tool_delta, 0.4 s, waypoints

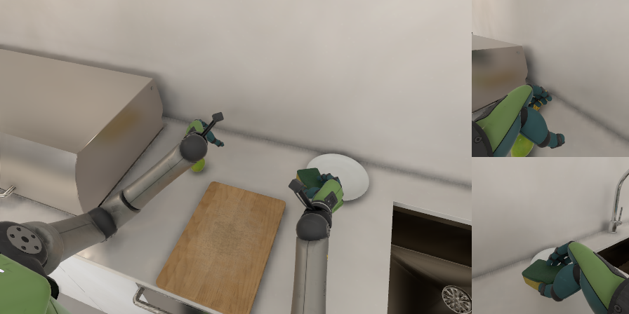R 199 712 575, -18 62 76, 88 -25 41, 41, tips 16 15 125, 21 69 125, 4 74 126, -13 75 122, -28 67 109. L -102 704 786, 44 75 50, 62 15 -77, 74, tips 15 -2 124, 21 -91 125, 4 -91 125, -13 -92 121, -28 -93 108. Camera 814, -3 72 70, 100 4 0

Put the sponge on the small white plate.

R468573530485495511485t499505500i500499500m500497499r500499500l500501500 L485437499527485465499t500500500i500500500m500500500r500500500l500500500
